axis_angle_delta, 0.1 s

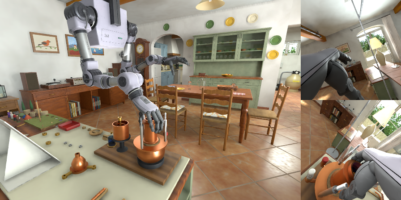R 523 -269 199, 2 -3 -100, 100 0 2, 79, tips 15 1 124, 25 95 125, 5 95 125, -15 92 122, -37 92 108. L 457 249 426, 66 -26 -71, -75 -13 -65, 96, tips 15 12 123, 26 -105 124, 5 -106 125, -16 -106 122, -40 -102 103. Base. Camera 836 -771 467, -51 83 -25, 85 52 -1

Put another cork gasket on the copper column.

right position: 0.0 0.0 0.6; gripper: 7.9; thumb: 0.0 -0.1 0.0; index: 0.0 -0.2 0.0; middle: 0.0 0.0 0.0; ring: 0.0 0.1 0.0; little: 0.0 0.1 0.0
base: 0.0 0.0 0.0
